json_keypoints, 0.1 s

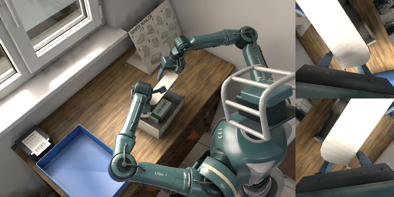R 502 -109 178, 15 29 -95, 52 79 32, 65. L 478 81 180, 21 -25 -94, -69 65 -33, 65. Base. Camera 16 599 1185, 38 -45 -81, -76 -65 0
{"right": {"points": [483.6, -143.5, 291.7, 479.9, -142.5, 164.5, 523.7, -75.5, 191.9]}, "left": {"points": [453.2, 111.3, 293.6, 449.3, 108.8, 166.3, 507.7, 53.6, 194.1]}, "base": [0.0, 0.0, 0.000]}

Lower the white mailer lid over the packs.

{"right": {"points": [463.3, -151.7, 267.6, 465.0, -143.5, 141.1, 502.1, -77.9, 172.2]}, "left": {"points": [430.9, 115.5, 268.4, 434.8, 106.8, 142.3, 484.7, 52.2, 173.0]}, "base": [-0.1, 0.1, 0.000]}
